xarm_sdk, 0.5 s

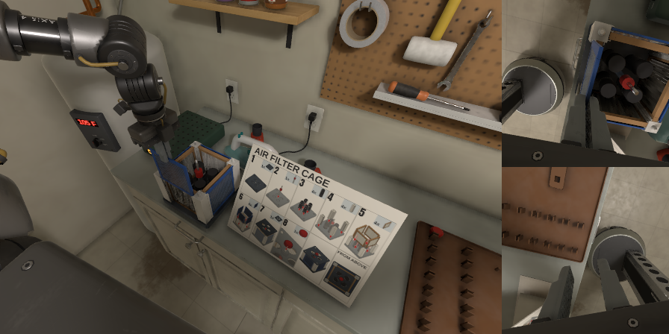R 340 -391 1197, 0 0 -100, -94 -33 0, 30. L 446 435 1156, 0 0 -100, 99 -14 0, 3. Base. Head 25 46. Camera 123 34 1589, 63 29 -72, 42 -91 0
right.set_servo_cartesian([340.0, -391.2, 1197.4, 179.9, 0.2, -70.7])
right.set_gripper_position(231)
left.set_servo_cartesian([445.6, 435.3, 1155.6, -179.9, 0.1, 81.8])
left.set_gripper_position(23)
base.move(0.0, 0.0, 0.0)
head.move(24.6, 45.9)

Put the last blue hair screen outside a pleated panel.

left.set_servo_cartesian([445.0, 434.9, 1126.8, -180.0, 0.1, 81.8])
left.set_gripper_position(0)
head.move(24.6, 46.0)
